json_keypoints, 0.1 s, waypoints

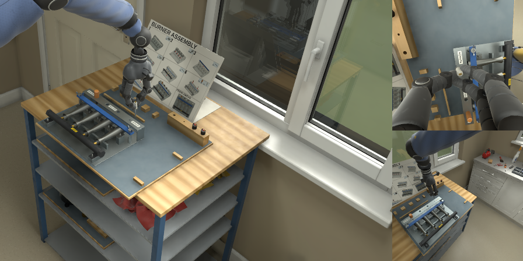R 417 -924 1057, -9 3 -100, -50 86 8, 0, tips 0 -9 174, 15 14 178, -15 -1 173. Base. Camera -1074 -880 2131, 77 -15 -62, -10 -99 12
{"arm": {"points": [428.4, -927.8, 1176.0, 422.3, -932.4, 1055.9, 412.2, -915.2, 1057.4], "thumb": [0.0, -9.0, 174.5], "index": [15.2, 14.2, 178.3], "middle": [-15.2, -1.4, 172.9]}, "base": [0.0, 0.0, 0.000]}

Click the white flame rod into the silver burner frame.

{"arm": {"points": [427.5, -913.6, 1173.5, 419.6, -916.9, 1053.4, 409.9, -899.5, 1055.2], "thumb": [0.0, 23.6, 153.3], "index": [15.2, -21.0, 159.3], "middle": [-15.2, -18.9, 162.1]}, "base": [-0.1, -0.4, 0.000]}
